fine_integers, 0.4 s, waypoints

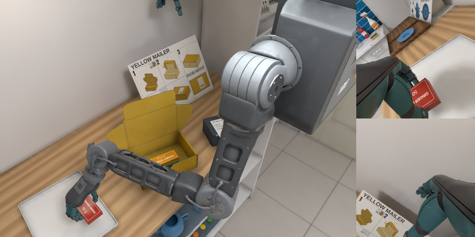R 624 -93 1345, 0 0 -100, 100 0 0, 96, tips 15 -12 123, 21 106 124, 4 106 125, -13 107 122. L 382 560 949, 0 -1 -100, -7 -100 1, 50, tips 15 -8 124, 21 -73 126, 4 -73 126, -12 -74 121. Base. Camera -186 700 1794, 51 -53 -68, -72 -69 -1
62385,-9269,134528,-22187,-22223,4,9600,1493,-1203,12306,2112,10564,12424,394,10632,12533,-1256,10668,12163,38220,56004,94949,31331,-1134,-25,5029,1514,-801,12445,2129,-7341,12562,360,-7319,12592,-1245,-7401,12150,0,0,0

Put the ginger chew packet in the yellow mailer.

62394,-9271,134535,-22190,-22227,12,9600,1492,-1200,12307,2112,10562,12425,393,10631,12533,-1256,10666,12164,40873,49528,100959,30463,-4876,-1535,3560,1559,-2176,12361,2105,-6588,12408,380,-6767,12444,-1245,-7282,12150,-20,4,1
